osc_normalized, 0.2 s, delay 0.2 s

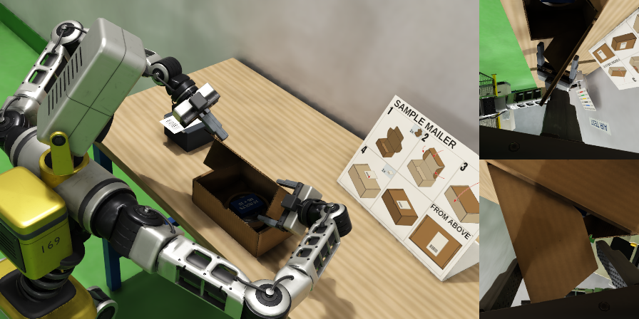R 416 -288 145, 13 90 -42, -80 -15 -58, 90. L 398 -125 264, 10 -86 -51, 92 -11 37, 0. Base. Camera -473 -878 1125, 61 48 -63, 67 -74 8

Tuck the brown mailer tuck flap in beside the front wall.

[0.003, -0.001, 0.000, 0.000, 0.000, 0.000, -0.62, -0.068, 0.012, -0.129, 0.000, 0.000, 0.000, 1.00, 0.000, 0.000, 0.000]
